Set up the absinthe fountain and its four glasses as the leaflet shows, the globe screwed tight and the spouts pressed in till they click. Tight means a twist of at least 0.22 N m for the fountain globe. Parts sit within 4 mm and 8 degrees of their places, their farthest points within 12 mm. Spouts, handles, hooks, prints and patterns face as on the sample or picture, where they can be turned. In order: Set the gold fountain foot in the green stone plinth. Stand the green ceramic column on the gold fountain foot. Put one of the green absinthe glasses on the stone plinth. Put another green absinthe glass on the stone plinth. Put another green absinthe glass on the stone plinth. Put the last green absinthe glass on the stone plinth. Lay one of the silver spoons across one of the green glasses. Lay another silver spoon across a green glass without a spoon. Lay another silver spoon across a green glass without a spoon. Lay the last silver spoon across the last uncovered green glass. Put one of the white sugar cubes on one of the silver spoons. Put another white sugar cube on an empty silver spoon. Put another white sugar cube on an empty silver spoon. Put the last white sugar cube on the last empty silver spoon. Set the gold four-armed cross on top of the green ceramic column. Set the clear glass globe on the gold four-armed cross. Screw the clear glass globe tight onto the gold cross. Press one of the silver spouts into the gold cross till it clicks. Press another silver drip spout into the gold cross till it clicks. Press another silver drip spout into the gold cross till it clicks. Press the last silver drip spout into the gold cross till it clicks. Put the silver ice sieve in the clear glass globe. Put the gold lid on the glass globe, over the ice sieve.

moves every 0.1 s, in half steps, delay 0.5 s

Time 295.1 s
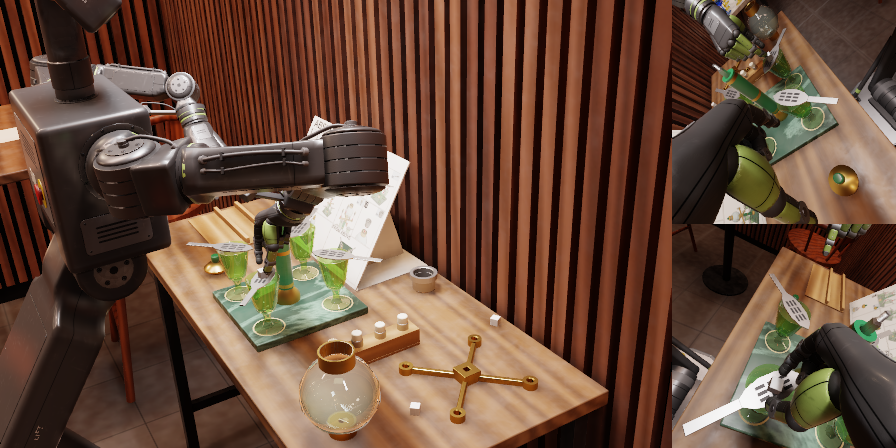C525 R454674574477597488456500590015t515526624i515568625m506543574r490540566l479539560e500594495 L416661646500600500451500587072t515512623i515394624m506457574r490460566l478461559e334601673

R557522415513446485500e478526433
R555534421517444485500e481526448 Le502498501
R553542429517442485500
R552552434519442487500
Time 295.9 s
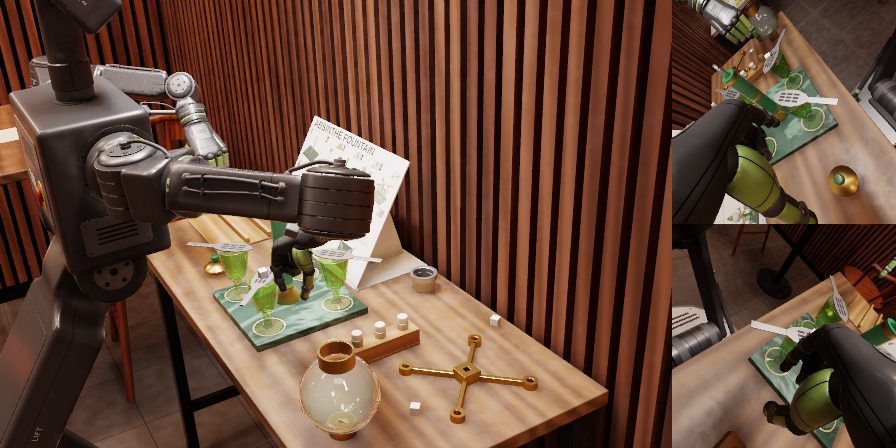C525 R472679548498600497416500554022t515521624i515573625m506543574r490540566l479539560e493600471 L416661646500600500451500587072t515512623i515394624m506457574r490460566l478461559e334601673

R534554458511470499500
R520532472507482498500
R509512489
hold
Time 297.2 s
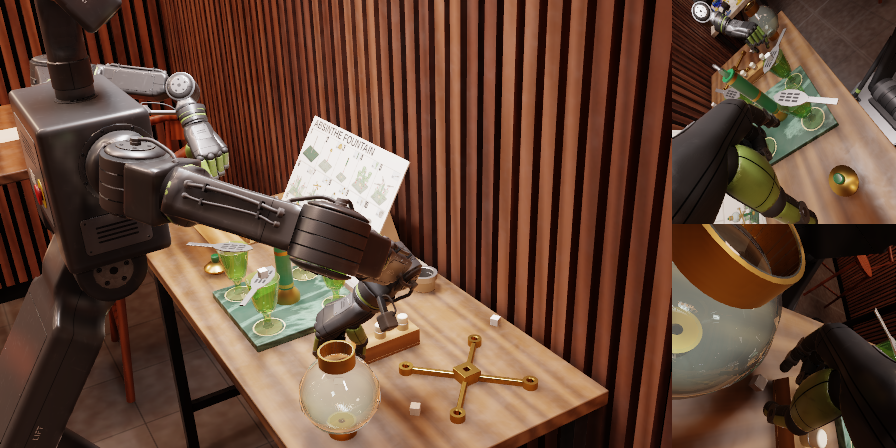C525 R488702529500598517400500501022t515521624i515573625m506543574r490540566l479539560e491610469 L416661646500600500451500587072t515512623i515394624m506457574r490460566l478461559e334601673

R498518499t500504500i500494500
R498508499t500504500i500494500e504502508
R498502499t500504500i500494500e503496505
Rt500504500i501494500
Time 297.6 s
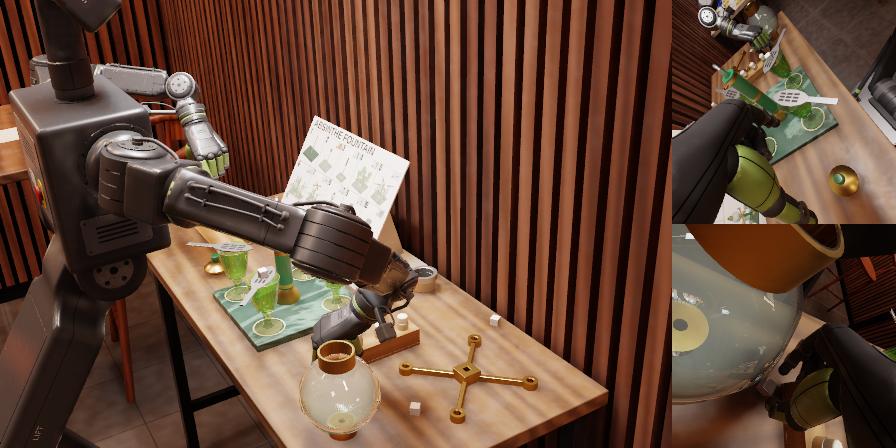C525 R487709529500598517400500498014t515527624i515568626m506543574r490540566l479539560e492614471 L416661646500600500451500587072t515512623i515394624m506457574r490460566l478461559e334601673

Rt500501499i500497499
Rt501504498i501495498m500500499r500501498l500501498
Rm500500497r500500497l500500498
Rt501507499i501495499l500500497
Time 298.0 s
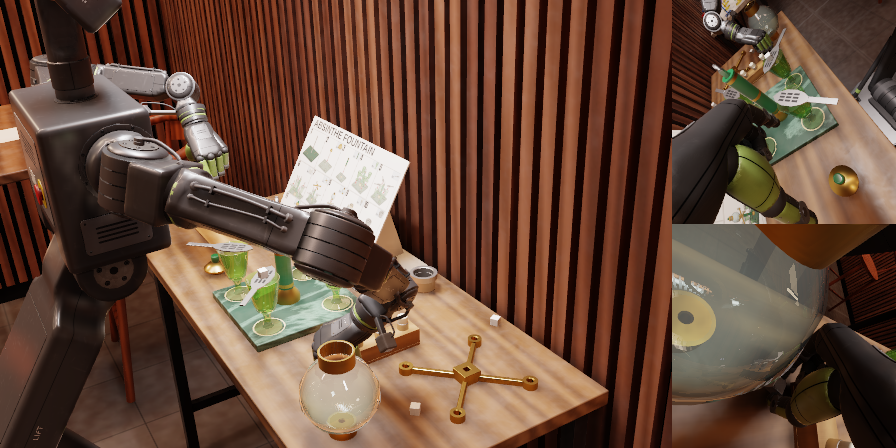C525 R487712529500598518400500498006t515531625i515561626m506543574r490540566l479539560e492615473 L416661646500600500451500587072t515512623i515394624m506457574r490460566l478461559e334601673

Rt500506499m500500497r500500497l500500497
hold
Rm500500497
R498494499r500501499l500501499
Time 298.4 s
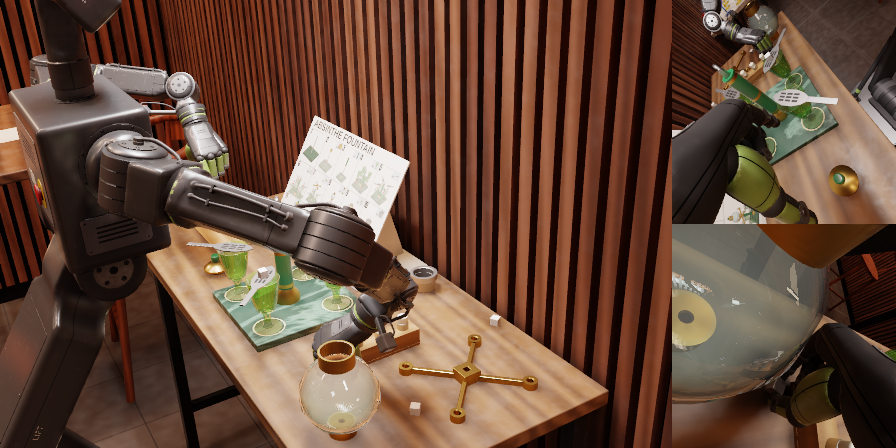C525 R487712529500598517400500498005t515531624i516559625m506543573r490540565l479539558e492615473 L416661646500600500451500587072t515512623i515394624m506457574r490460566l478461559e334601673

R498476499
R497454500500498500500
R483432512500496500500
R466418526500494500500
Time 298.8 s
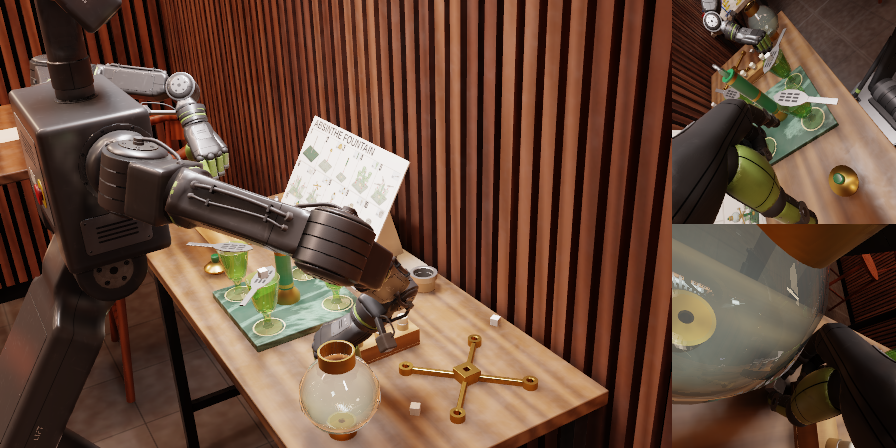C525 R486712529500598517400500498004t515532624i516559626m506544569r490540562l479539556e492615473 L416661646500600500451500587072t515512623i515394624m506457574r490460566l478461559e334601673

R448414545500490500500e508466506
R435416558499486502500e519464531
R430420567499482502500
R428424573500480500500
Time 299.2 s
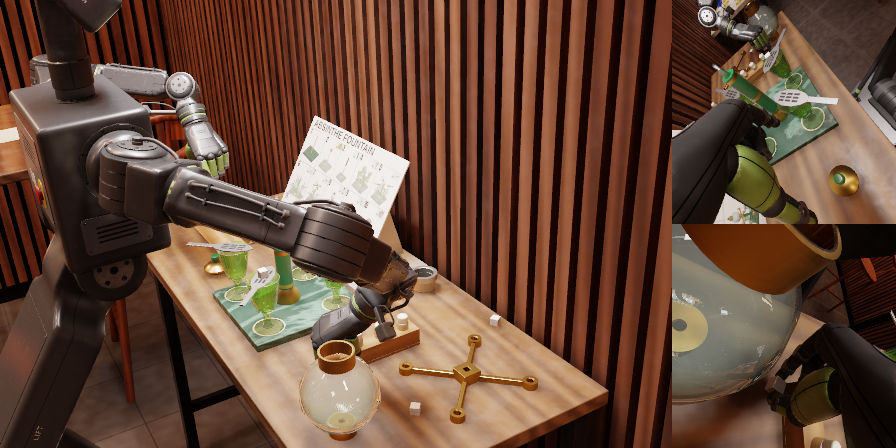C525 R485703530499598517400500497004t515532624i516559626m506543568r490541561l479540555e491611470 L416661646500600500451500587072t515512623i515394624m506457574r490460566l478461559e334601673

R428432575500480500500t502505499
R429438581500478500500e529480601
R431448588500478500500e523480617
R433460595500478500500e515482631
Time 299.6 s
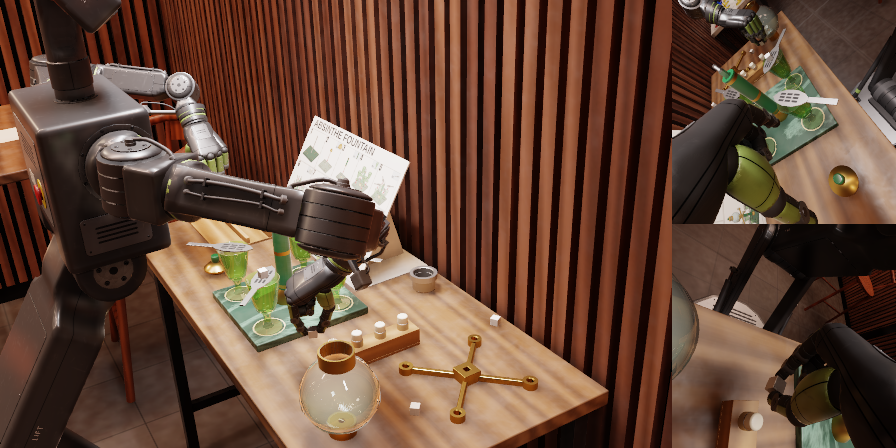C525 R473685542498598517401500487004t515532624i516559626m506543568r490541561l479540555e495604475 L416661646500600500451500587072t515512623i515394624m506457574r490460566l478461559e334601673

R436474603500478500500e504494637
R440486608502478501500e489504643
R444500609502480501500e476514640
R449510610502482501500e462518635
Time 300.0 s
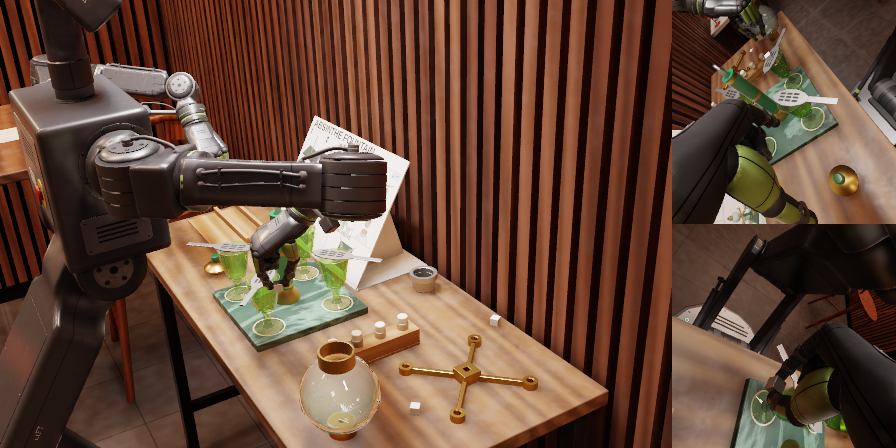C525 R458672561496599516404501471004t516532624i516559626m506543568r490541561l479540555e500599496 L416661646500600500451500587072t515512623i515394624m506457574r490460566l478461559e334601673

R451512607502484501500e454522623 Le500502500
R456516598503486500500e446528611
R465516577501490498500e451532582
R474514554503494500500e462536556
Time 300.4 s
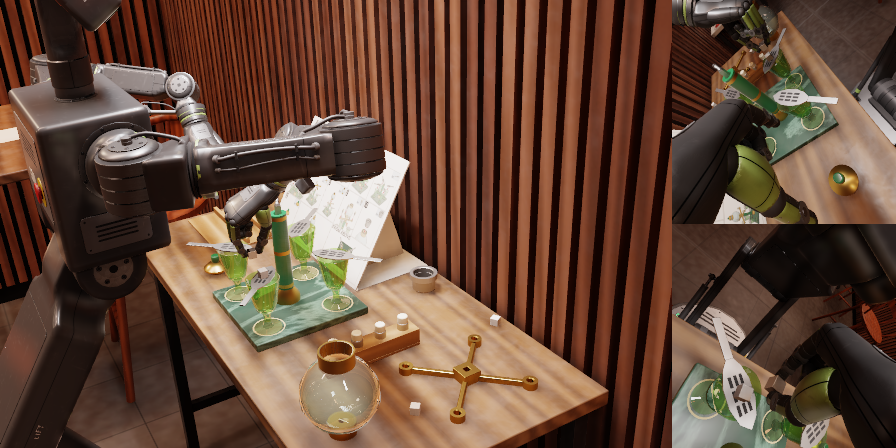C525 R445669584493599515410500456004t516532624i516559626m506543568r490541561l479540555e498600526 L416661646500600500451500587072t515512623i515394624m506457574r490460566l478461559e334601673

R487508525e481530523
Re494512508
hold
R500500497
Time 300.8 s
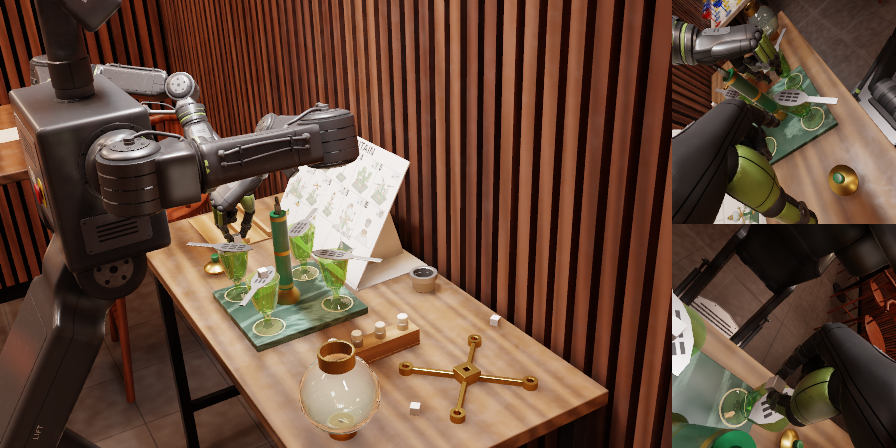C525 R435672606491599514415499447004t516532624i516559626m506543568r490541561l479540555e488605550 L416661646500600500451500587072t515512623i515394624m506457574r490460566l478461559e334601673

hold
hold
R497508497500496500500
R496518499500494500500e490522510
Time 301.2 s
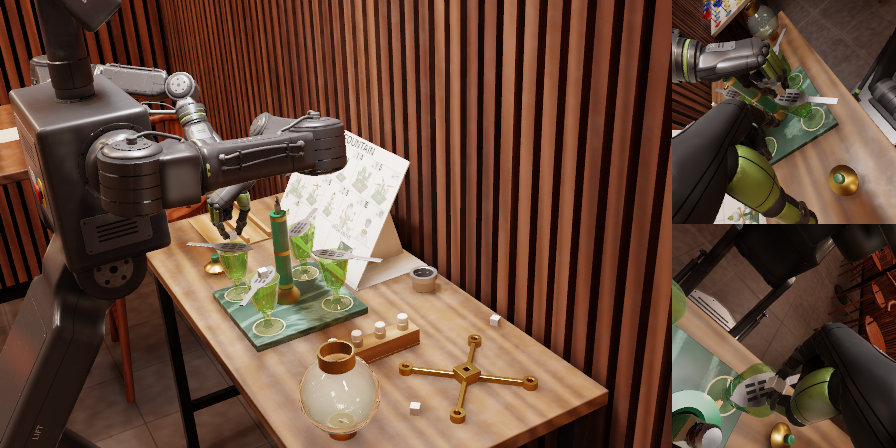C525 R434673609490598515416500446004t516532624i516559626m506543568r490541561l479540555e486609552 L416661646500600500451500587072t515512623i515394624m506457574r490460566l478461559e334601673

R496518499e491530505
R498514499e494526501
hold
hold
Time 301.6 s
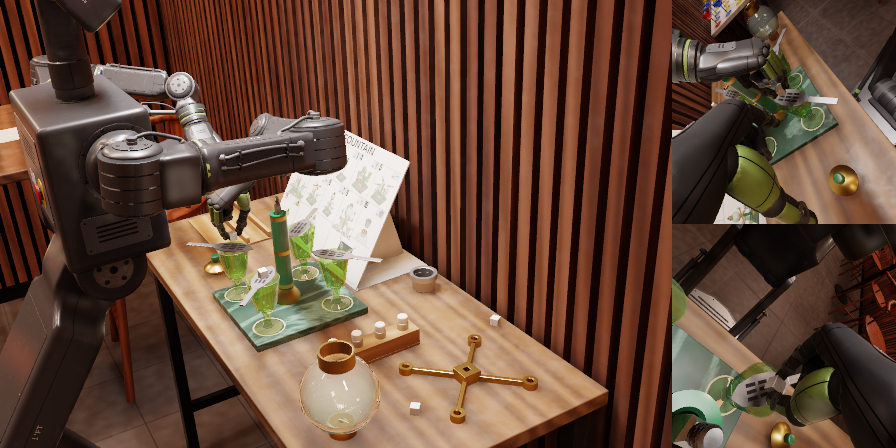C525 R433674610490598515416500446004t516532624i516559626m506543568r490541561l479540555e485609553 L416661646500600500451500587072t515512623i515394624m506457574r490460566l478461559e334601673

hold
hold
Rt500504499i500496499
Rt500501500i500499500e496514502
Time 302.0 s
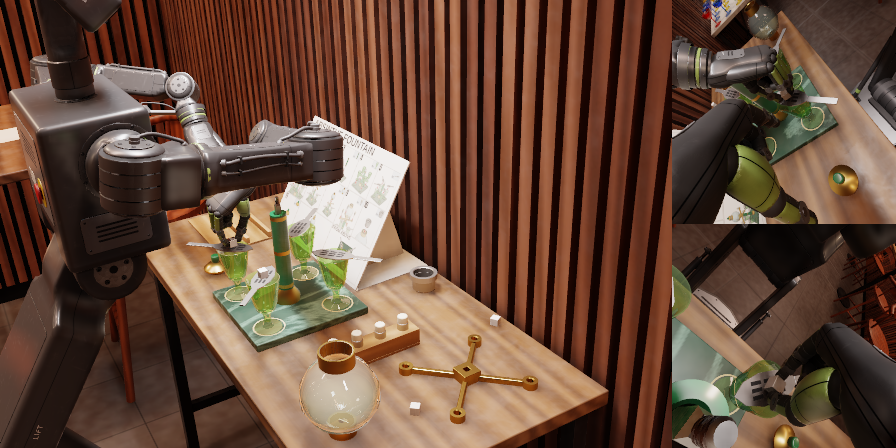C525 R433678610490598514417500444004t516532624i516559626m506543568r490541561l479540555e484614553 L416661646500600500450500587072t515512623i515394624m506457574r490460566l478461559e334601673

R498496499t500499500i500501500
R498492499t500497500i500503500e497516497
R498478496t500495500i499505500e497514500
R498472496t500492500i499509499m500500502r500500502l500500502e498512499
R500480497t500496500i500506499l500499503e498508499
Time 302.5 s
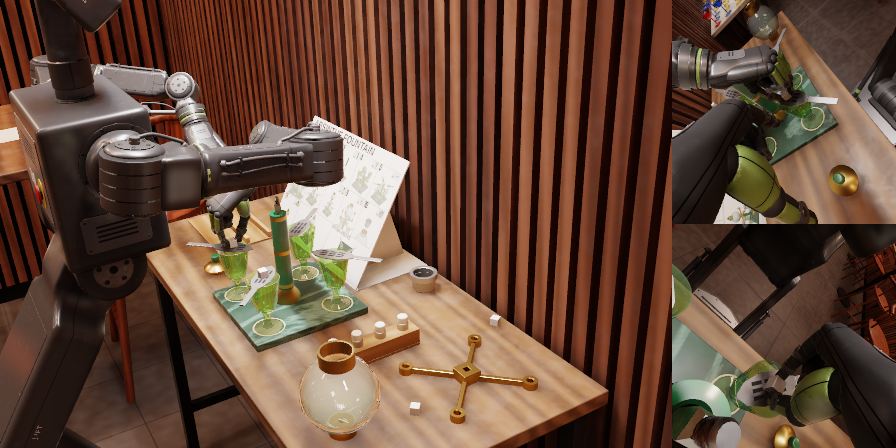C525 R433678610490598514417500444005t516532624i516560626m506543568r490541561l479540555e484615553 L416661646500600500451500587072t515512623i515394624m506457574r490460566l478461559e334601673

R500492497t500499500m500501503
Ri500501500m500500502r500500502l501499503
R500498497m500500502l500500502
R499496494t499495500i499505500m500500502r499500502
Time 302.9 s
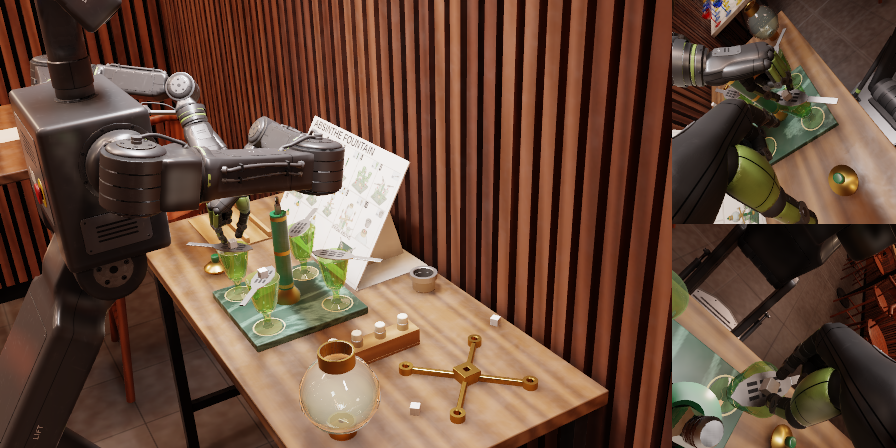C525 R433674610490598514417500444012t515527625i515565626m506543569r490541561l478540555e484618552 L416661646500600500451500587072t515512623i515394624m506457574r490460566l478461559e334601673

R505488481500502500500m500500502
R513482462500506500500t500495500m500500502r500499501
R527484432498510499500t500498500r500499501l501500500
R542488408498512499500e549492411
R555492395497516500500e550490391
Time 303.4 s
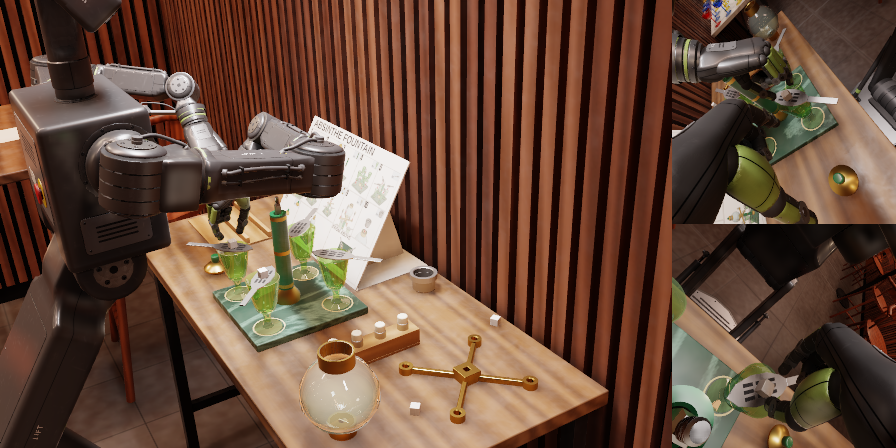C525 R433673610490598514417500445016t515526625i515569625m507543572r490541564l479539559e484618552 L416661646500600500451500587072t515512623i515394624m506457574r490460566l478461559e334601673

R562496393496518499500e541492384
R565502395494520498500e532492376
R570504402496522499500e519494376
R577508406496524499500e508494377
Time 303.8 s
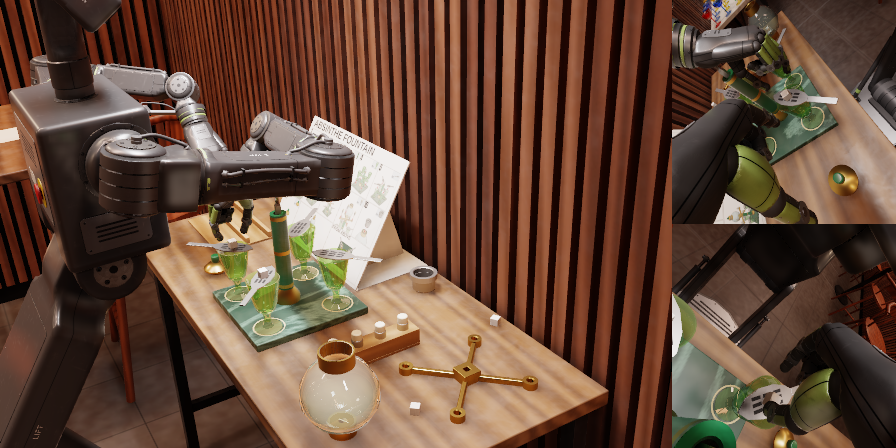C525 R437671599492599514414500449023t515520625i515573625m507543574r490540566l479539560e492617538 L416661646500600500451500587072t515512623i515394624m506457574r490460566l478461559e334601673

R580510408494526498500e498492379
R583514411493528499500e489490390
R586516413494526501500e483488401
R590518418496526499500e478490413
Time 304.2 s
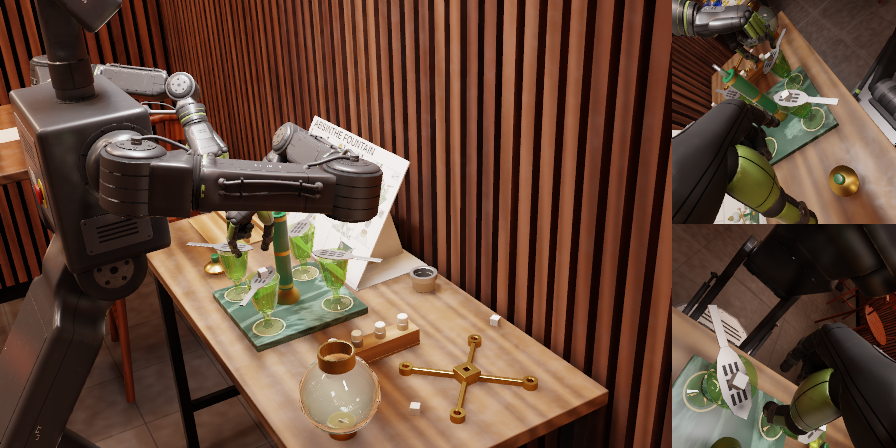C525 R453671574495599513407500464023t515520625i515573625m507543574r490540566l479539560e499615511 L416661646500600500451500587072t515512623i515394624m506457574r490460566l478461559e334601673

R590520421494528498500e477492424
R592522423494528498500e477492437
R592526423494526498500
R592528425496524499500
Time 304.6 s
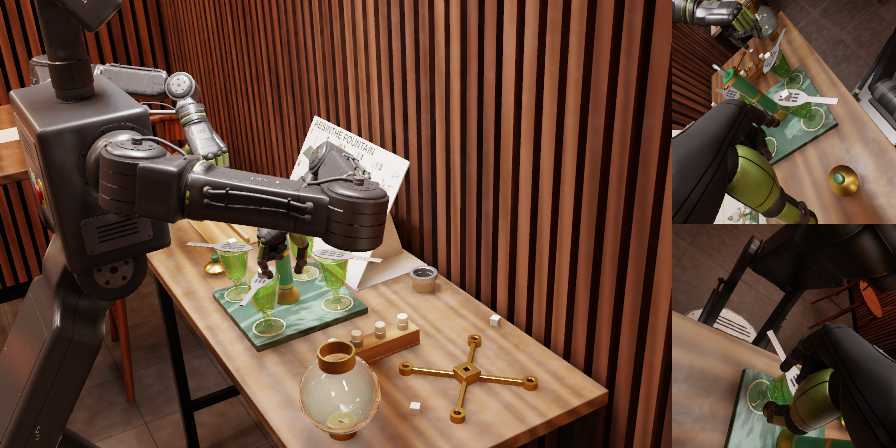C525 R469673557498600510402500481023t515520625i515573625m507543574r490540566l479539560e497613486 L416661646500600500451500587072t515512623i515394624m506457574r490460566l478461559e334601673

R590534424494522501500
R589538426496522499500
R584544426496520499500e497508497
R576554433496518499500e502512510
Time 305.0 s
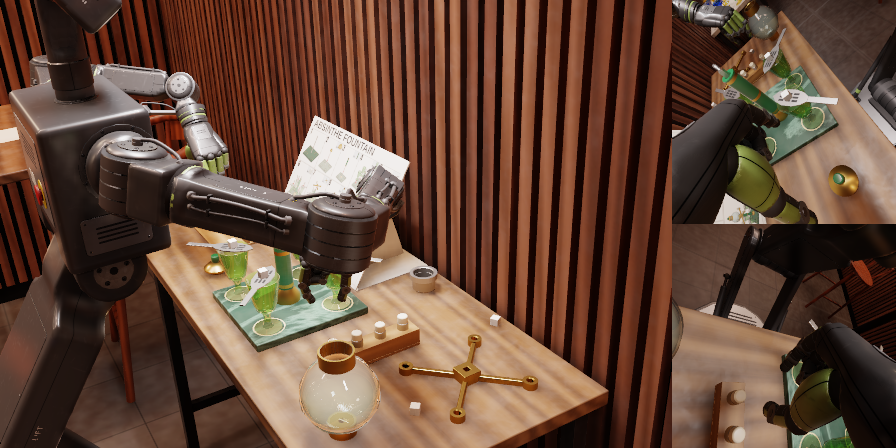C525 R492679538500600506400500503023t515520625i515573625m507543574r490540566l479539560e492612472 L416661646500600500450500587072t515512623i515394624m506457574r490460566l478461559e334601673

R562562443496514499500
R541560459498510499500
R522548476498506499500
R510528490
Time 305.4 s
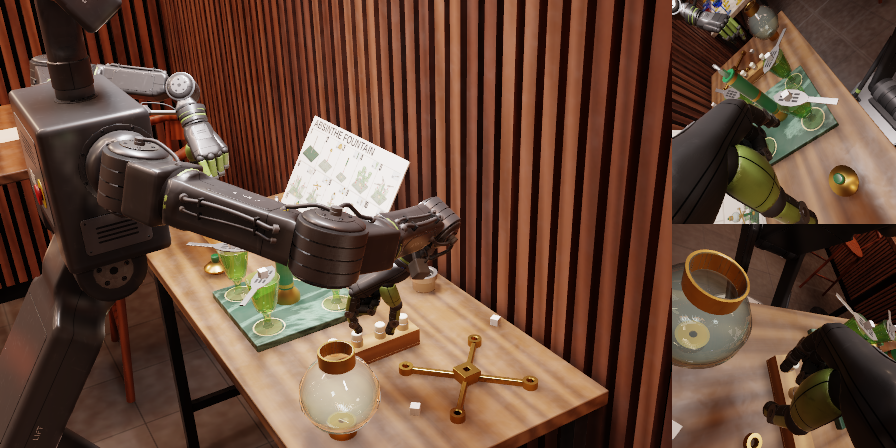C525 R509686523500600503402499518023t515520625i515573625m507543574r490540566l479539560e490614468 L416661646500600500451500587072t515512623i515394624m506457574r490460566l478461559e334601673

hold
hold
hold
hold
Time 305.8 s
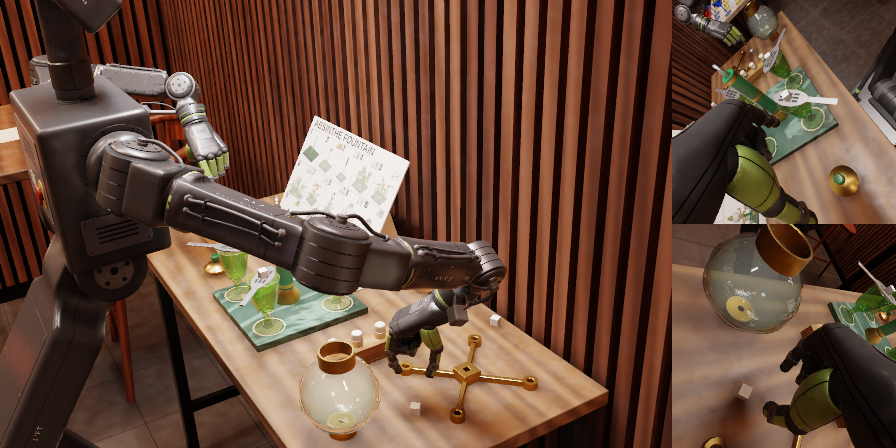C525 R520699512499600501404499528023t515520625i515573625m507543574r490540566l479539560e491619472 L416661646500600500451500587072t515512623i515394624m506457574r490460566l478461559e334601673

hold
hold
hold
R499498502
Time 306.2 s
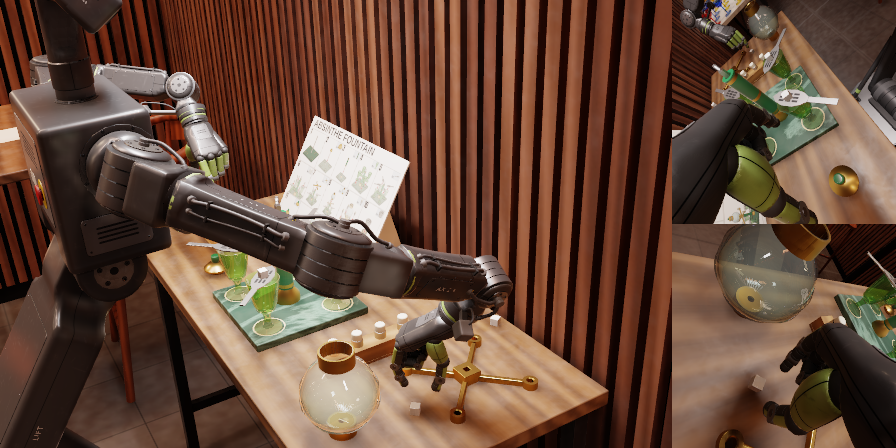C525 R521702511500600500404500528023t515520625i515573625m507543574r490540566l479539560e491619473 L416661646500600500451500587072t515512623i515394624m506457574r490460566l478461559e334601673

R499498502500502500500
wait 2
R490512490500496500500t500506500i500495500
R484526482500494500500
R487534484t500506500i500495500
R495534493t500505500i500495500
R498528499t500505500i500495500
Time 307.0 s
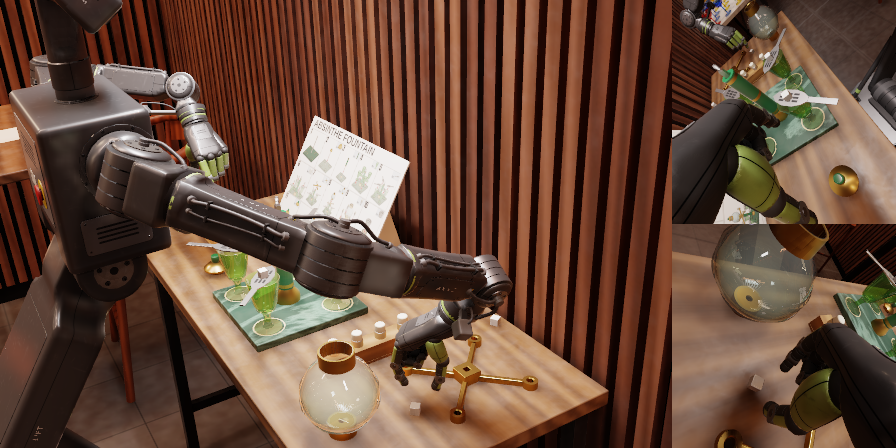C525 R521702511500600500404500529023t515520625i515573625m507543574r490540566l479539560e491620473 L416661646500600500451500587072t515512623i515394624m506457574r490460566l478461559e334601673

R499520502t500505500i500495500
R497510500t500505500i501495500
Rt500505500i501495500
R498498499t500505500i501495500
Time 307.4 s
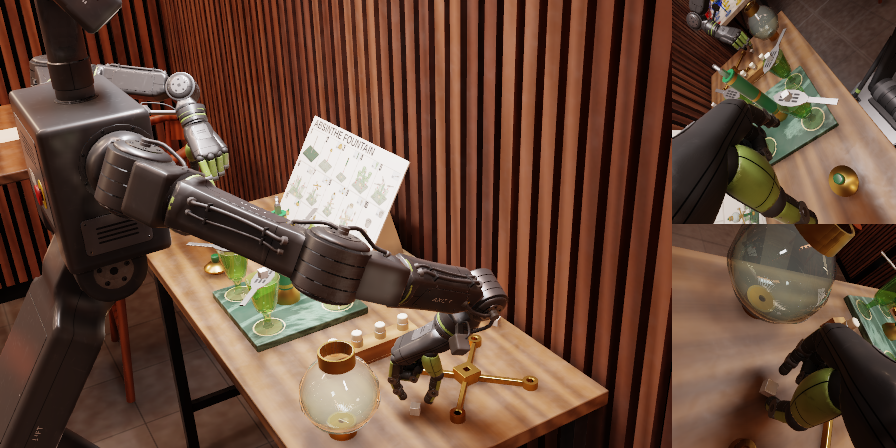C525 R519708509500600500404500526014t515527625i515568625m507543574r490540566l479539560e491623474 L416661646500600500451500587072t515512623i515394624m506457574r490460566l478461559e334601673

Rt500501500i500499500
Rt500504498i500496498m500500499r500500499l500500499
Rm500500497r500500497l500500497
Rt501507498i501494498
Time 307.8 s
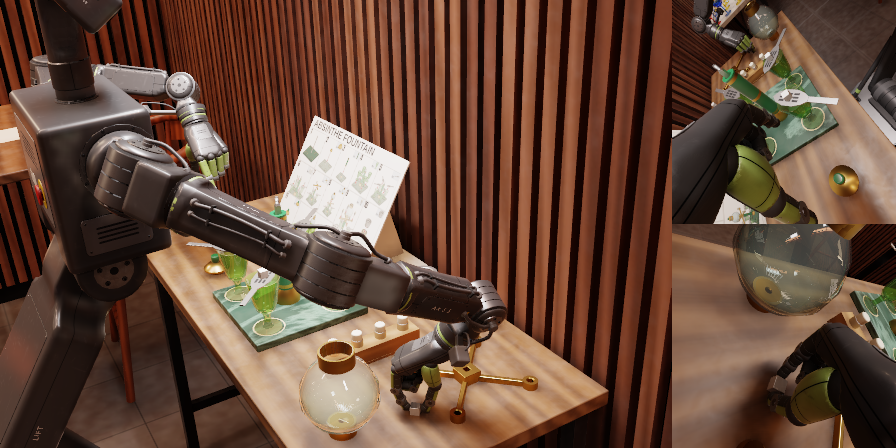C525 R519712509500600500404500526005t515533625i516562626m507543574r490540566l479539560e491624475 L416661646500600500451500587072t515512623i515394624m506457574r490460566l478461559e334601673

Ri501494499m500500497r500500497
Rm500500497r500501498l500501498
Rr500501498
R497494500
R495482506
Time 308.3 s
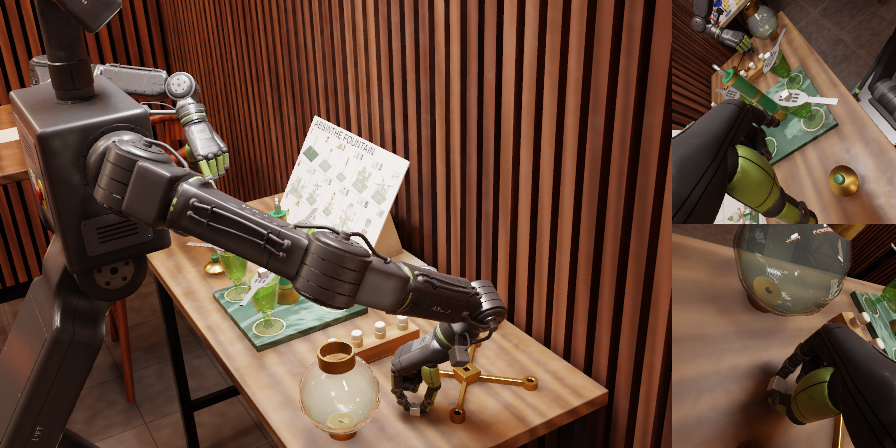C525 R519712509500600500404500526004t515533624i516561625m507544572r490540564l479539558e491624475 L416661646500600500451500587072t515512623i515394624m506457574r490460566l478461559e334601673

R495468516e501478493
R486454540500506500500e504474493
R475448562500510500500e504476493
R466442583500514500500e505480497
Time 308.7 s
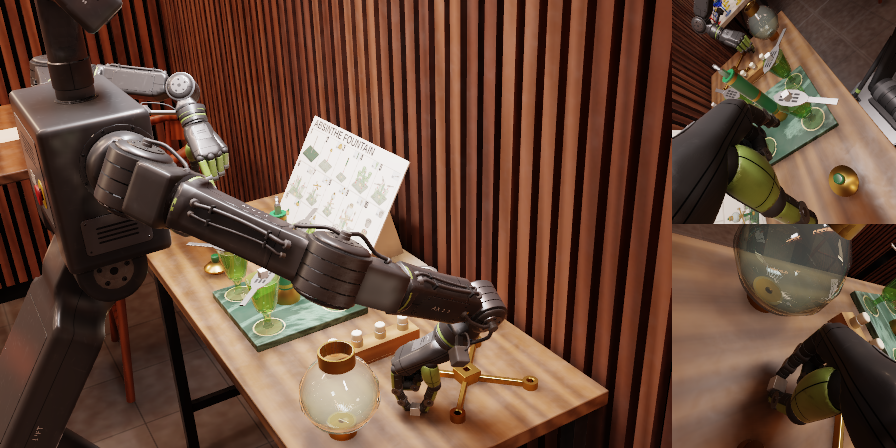C525 R519712509500600500404500526003t515534624i516561626m507544569r490541561l478540555e491624475 L416661646500600500451500587072t515512623i515394624m506457574r490460566l478461559e334601673

R461436595500516500500e508484506
R459438601502518501500e510484513
R455442603502522501500e514486521
R452446603502524501500e514488524
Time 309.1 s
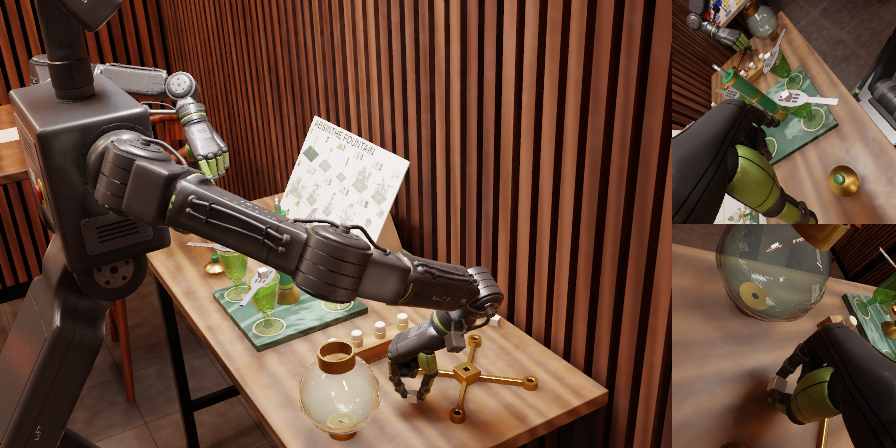C525 R517704515500600500404500529003t515534624i516561626m507544569r490541561l478540555e491619473 L416661646500600500451500587072t515512623i515394624m506457574r490460566l478461559e334601673

R454446604502524501500
R452452603500524500500
R451456604500526500500
R450460606502526501500e517490552
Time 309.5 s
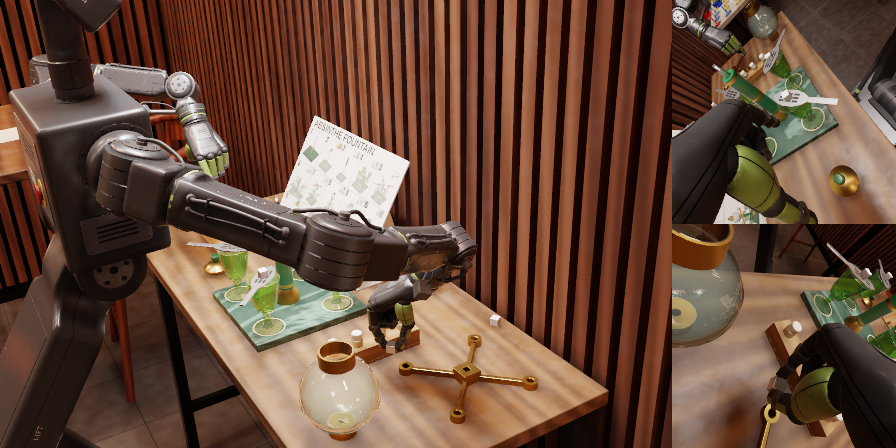C525 R509692536500600500409500540003t515534624i516561626m507544569r490541561l478540555e493616475 L416661646500600500451500587072t515512623i515394624m506457574r490460566l478461559e334601673

R448462608502526501500e517486561
R448466608500526500500e516490570
R447472606500526500500e513488575
R445474608502524501500
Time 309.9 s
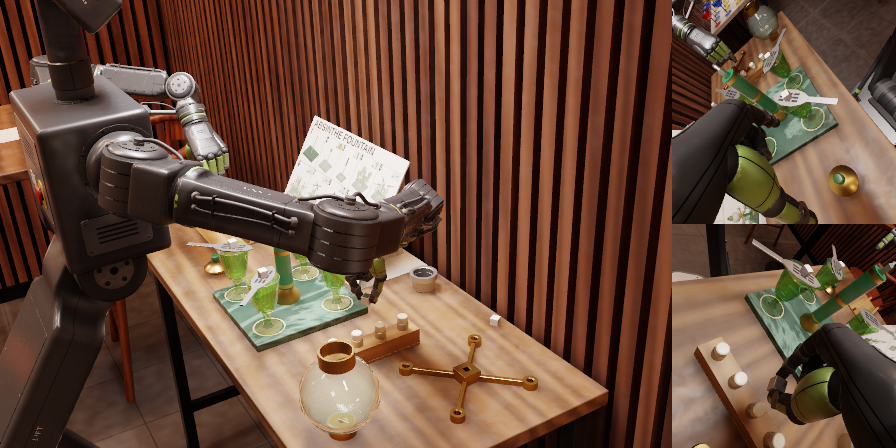C525 R499681559500600499417501556003t515534624i516561626m507544569r490541561l478540555e496614483 L416661646500600500451500587072t515512623i515394624m506457574r490460566l478461559e334601673

R445480608502524501500
R448486608501522498500
R448490608501520498500e491484599
R451498604503518500500e483490603
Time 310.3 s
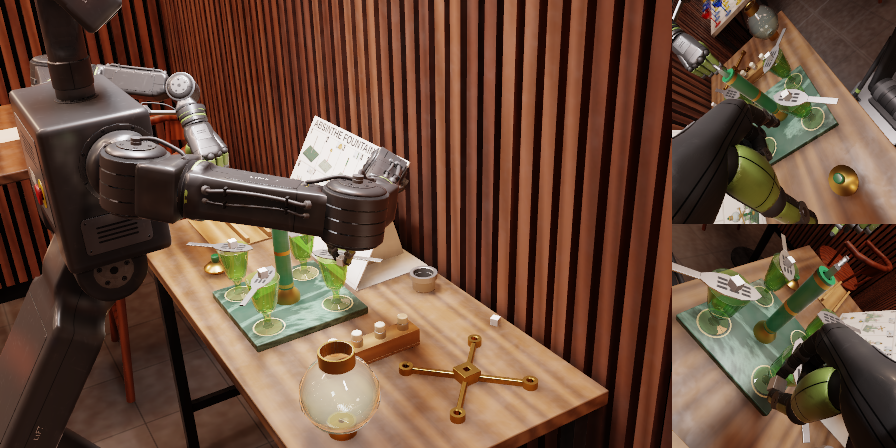C525 R489674583500600499430501571003t515534624i516561626m507544569r490541561l478540555e500611498 L416661646500600500451500587072t515512623i515394624m506457574r490460566l478461559e334601673

R454506597501514498500e476498599
R464512576500510500500e475506578
R475516552502508501500
R491512524
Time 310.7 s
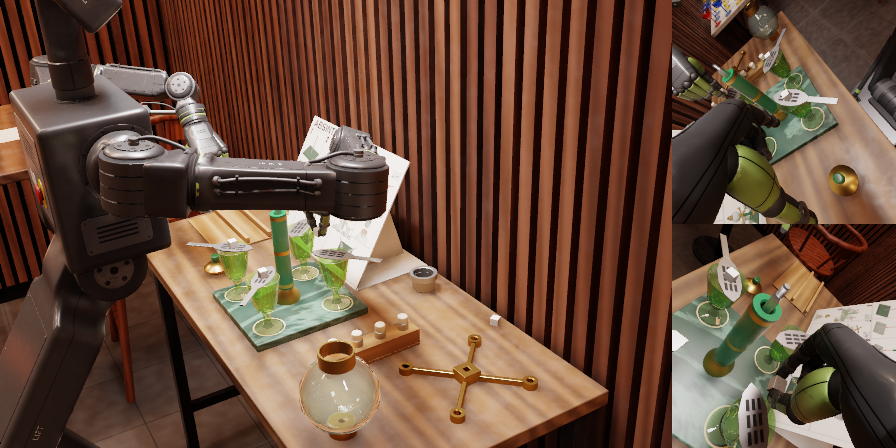C525 R477670607500600499442501582003t515534624i516561626m507544569r490541561l478540555e500609519 L416661646500600500451500587072t515512623i515394624m506457574r490460566l478461559e334601673

R499502504501502498500
Rt500505499m500500499
R498498496
hold
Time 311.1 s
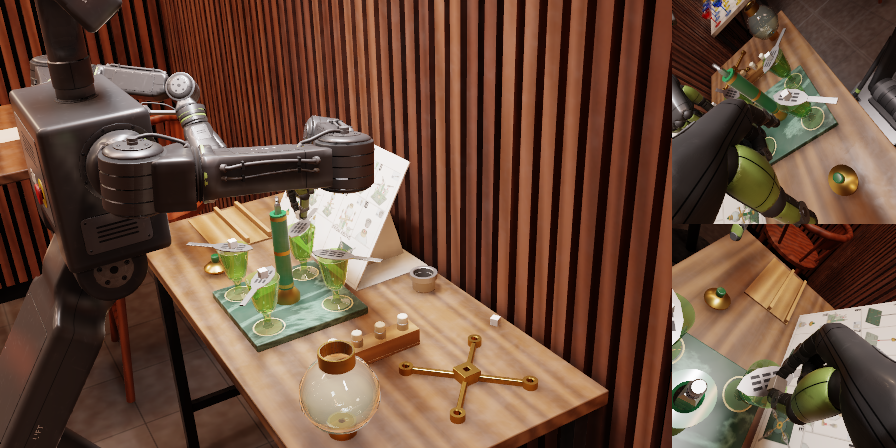C525 R468672627500600499450501587003t515534624i516561626m507544569r490541561l478540555e495609536 L416661646500600500450500587072t515512623i515394624m506457574r490460566l478461559e334601673

hold
hold
hold
R501498496
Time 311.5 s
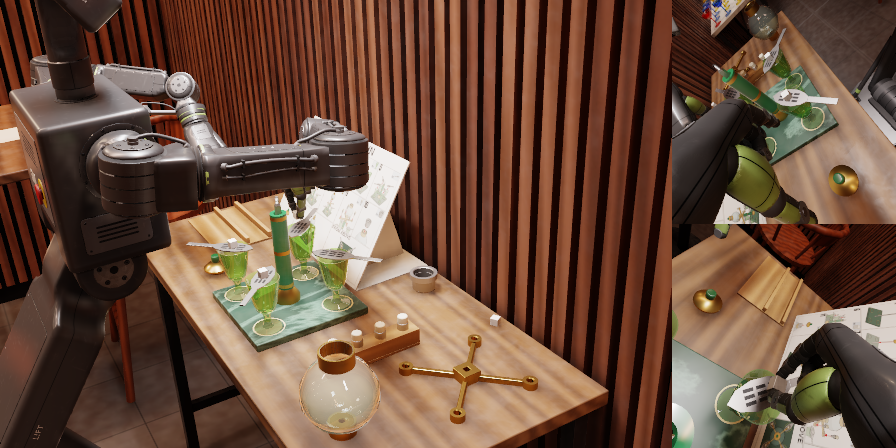C525 R468673629500600500452500588004t515533625i516561626m507544568r490541561l478540555e494610537 L416661646500600500451500587072t515512623i515394624m506457574r490460566l478461559e334601673

hold
R499498494
hold
hold
hold
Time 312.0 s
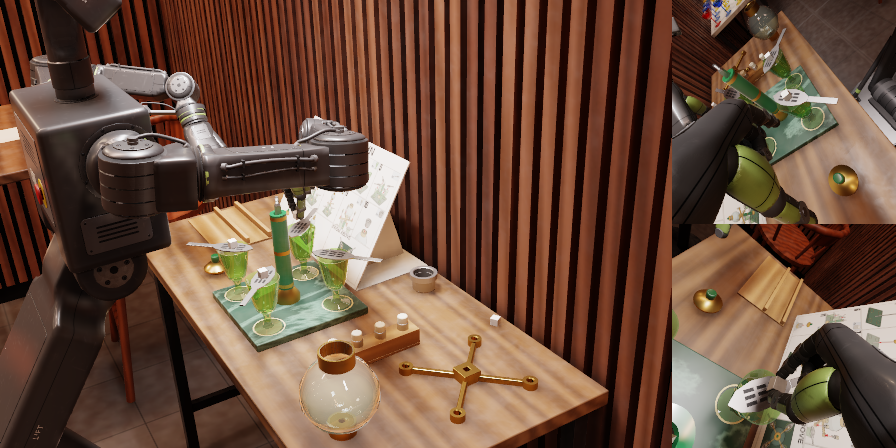C525 R468673629500600500452500588004t515533625i516561626m507544568r490541561l478540555e494610536 L416661646500600500450500587072t515512623i515394624m506457574r490460566l478461559e334601673

R498506496505506491500
R496514492508512484500
R495518491507510488500
R495516493504504495500
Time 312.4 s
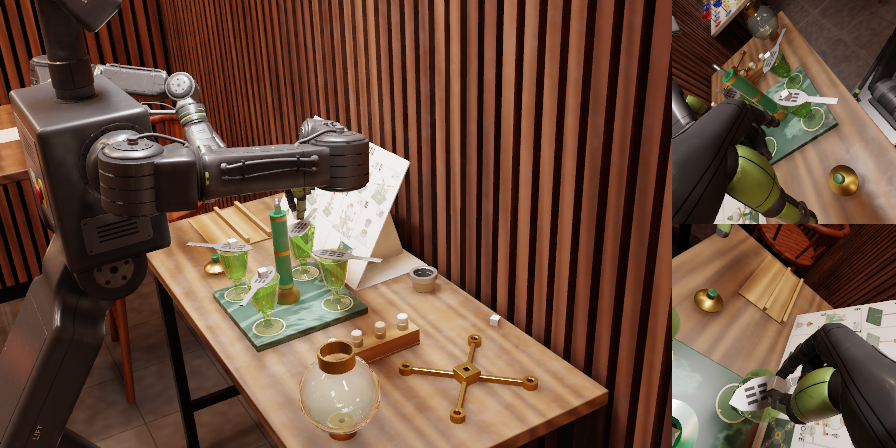C525 R468674629500600500452500588004t515533625i516561626m507544568r490541561l478540555e495610536 L416661646500600500451500587072t515512623i515394624m506457574r490460566l478461559e334601673

R498510496
hold
hold
hold
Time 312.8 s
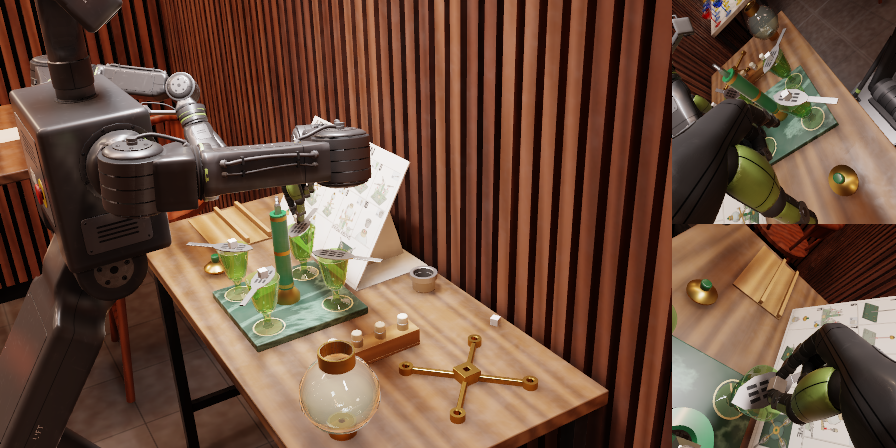C525 R467676628508600504457500590004t515533625i516561626m507544568r490541561l478540555e495608535 L416661646500600500451500587072t515512623i515394624m506457574r490460566l478461559e334601673

Rt500504499i500496499
Rt500501500i500499500
R500494497t500499500i500501500
R500490497500502500500t500497500i500503500
R500480497t500495500i500505500
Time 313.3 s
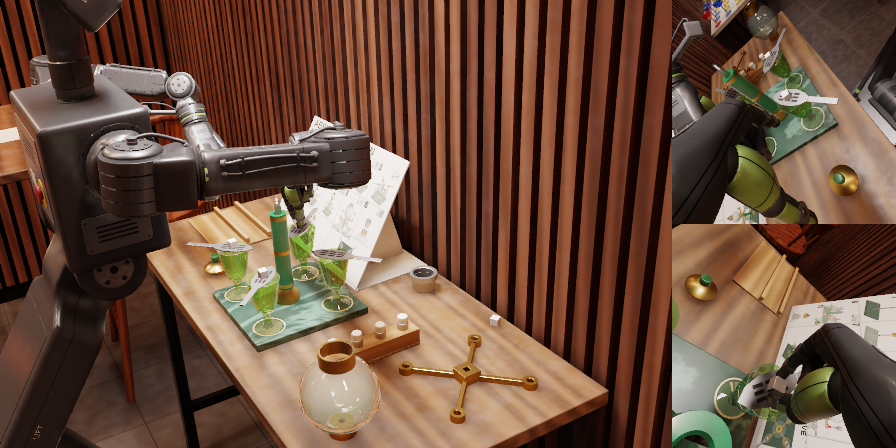C525 R467678628508600504457500590004t515533625i516560626m507544568r490541561l478540555e495608535 L416661646500600500451500587072t515512623i515394624m506457574r490460566l478461559e334601673

R498472499t500492500i499507500m500500502r500500502l500500502
R498478499t500495500i499505500l501499503
R498490496r500499503
Rm499500502r500500502l501499502
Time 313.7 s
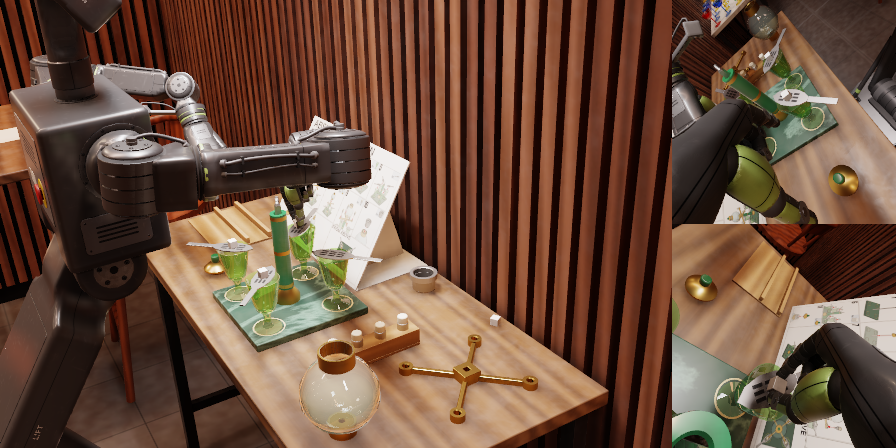C525 R467677628508600504458500591006t515532625i516562626m507544568r490541561l478540555e495608535 L416661646500600500451500587072t515512623i515394624m506457574r490460566l478461559e334601673

Rm499500502r500500502
R498496499t500497500i500503500m500500502r500500502l500500501
R493488499m500500502l500500501
R488476498500498503500m500500502e498484509
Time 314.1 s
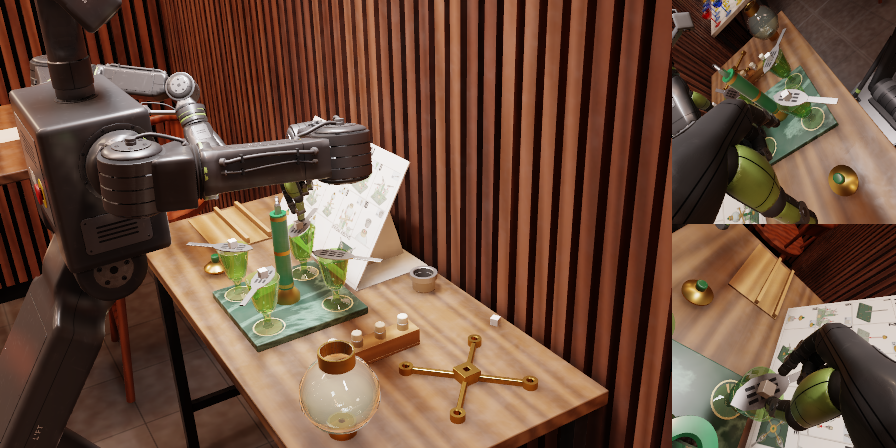C525 R467673628508600504458500591016t515526625i515568626m506544571r490540564l479539558e495606535 L416661646500600500451500587072t515512623i515394624m506457574r490460566l478461559e334601673

R494470498496494507500m500500502
R504472498494492511500
R507494498494492511500
R508516496496494507500
R505516497
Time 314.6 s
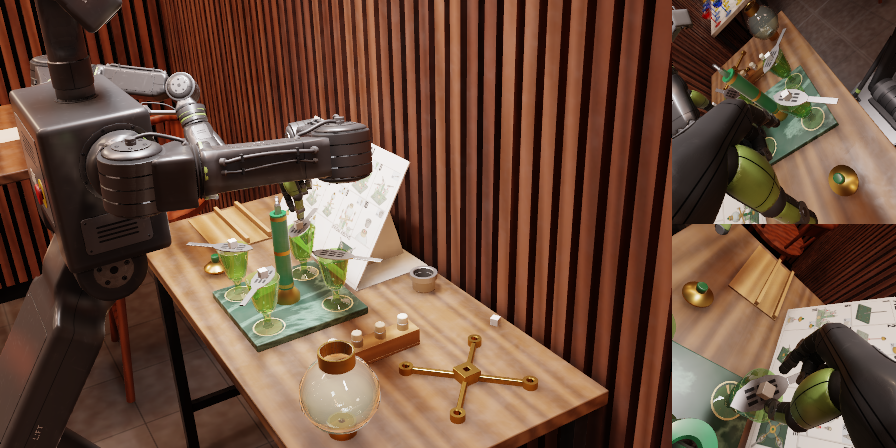C525 R466671628508600504457500590019t515523625i515571626m506544573r490540566l479539559e495604535 L416661646500600500451500587072t515512623i515394624m506457574r490460566l478461559e334601673

hold
hold
hold
hold
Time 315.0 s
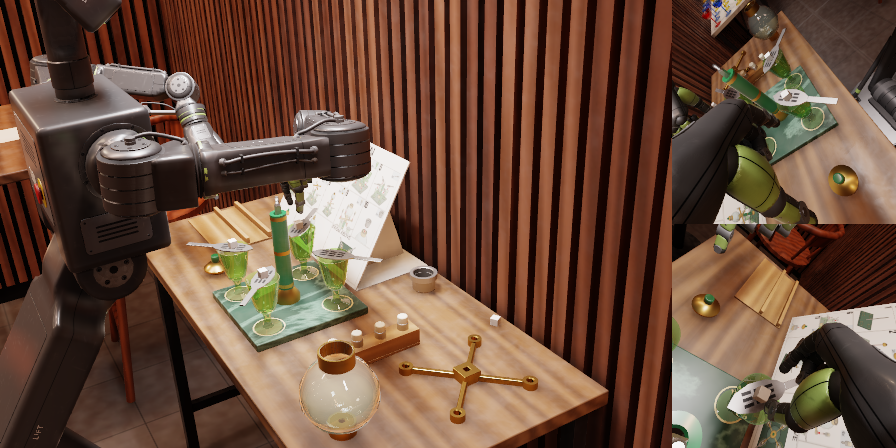C525 R467670628501600500452500588020t515523625i515571626m506544574r490540566l479539560e495607535 L416661646500600500451500587072t515512623i515394624m506457574r490460566l478461559e334601673

R503512497
R504524498500498500500
R503528497
R500524497
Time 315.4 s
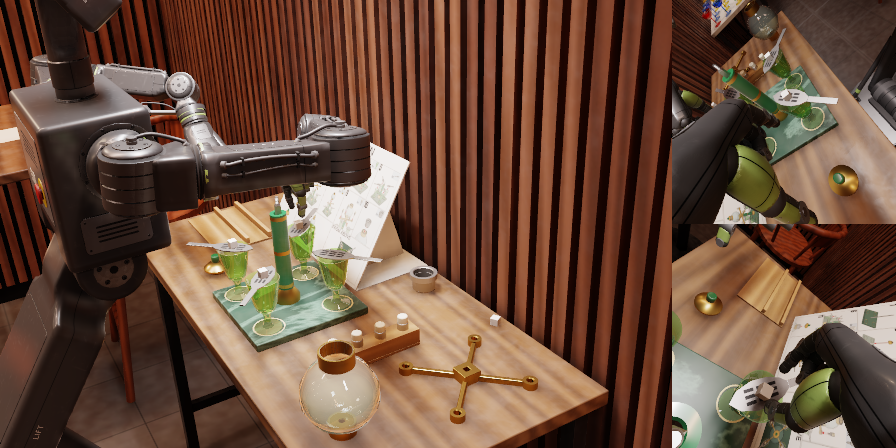C525 R467671628500600500452500588020t515523625i515571626m506544574r490540566l479539560e495607535 L416661646500600500451500587072t515512623i515394624m506457574r490460566l478461559e334601673

R500520497
R498512499
R498504499
hold
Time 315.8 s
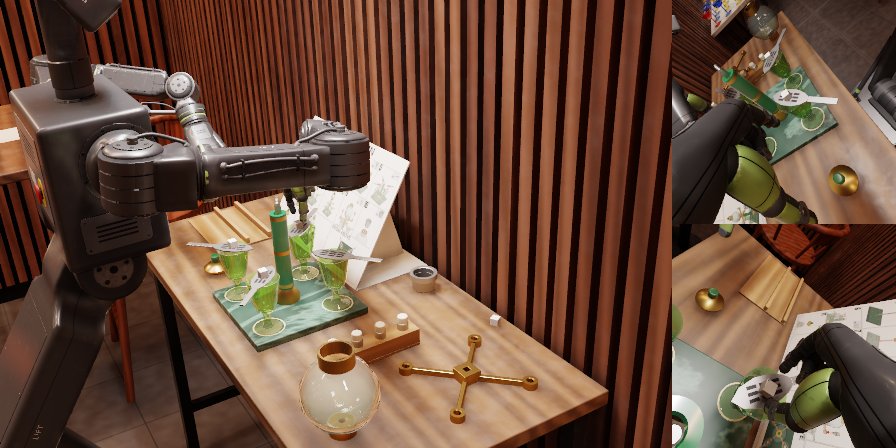C525 R468676628500600500452500587020t515523625i515571626m506544574r490540566l479539560e495610536 L416661646500600500451500587072t515512623i515394624m506457574r490460566l478461559e334601673

hold
hold
Rt500507500i500493500
hold
